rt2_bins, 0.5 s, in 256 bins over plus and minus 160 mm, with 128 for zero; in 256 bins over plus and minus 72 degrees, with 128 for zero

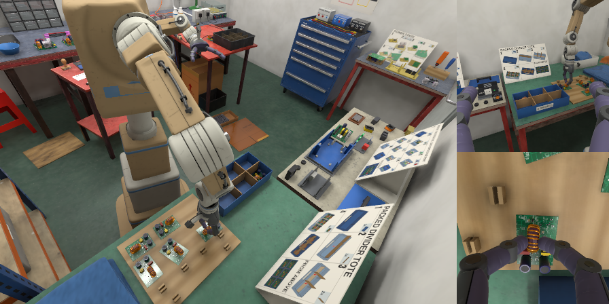R 114 -501 49, 1 -2 -100, -27 96 -2, 10, tips 0 -13 145, 0 13 146. L 348 105 386, 0 -100 -7, -100 0 -1, 126, tips 0 75 146, 0 -74 147. Base. Camera -58 -823 812, 38 59 -71, 89 -43 12

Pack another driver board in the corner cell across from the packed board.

0 132 131 179 128 128 128 255 128 128 128 128 128 128 128 128 128 128 128 128 0 128 128 128 128 128 128 128 128 128
